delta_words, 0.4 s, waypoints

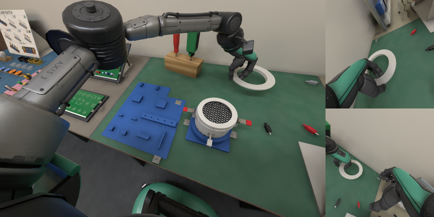R 416 80 216, 0 100 0, 36 0 93, 82, tips 15 -1 125, 21 95 126, 4 95 125, -12 95 122, -27 92 108. L 271 327 389, 1 100 0, -99 1 -14, 22, tips 15 -27 124, 24 -64 126, 6 -64 125, -10 -42 56, -22 -41 52. Base. Head 22 40. Camera 1181, -8 79 60, 100 9 0

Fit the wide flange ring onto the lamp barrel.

R left 1 tipaway 0t500500500i500500500m500500501r500500500l499504498 L left 66 up 62 near 54 cw 9 tipright 1 close 15t501483495i499510497m500508497r500498499l500500500 B500500500
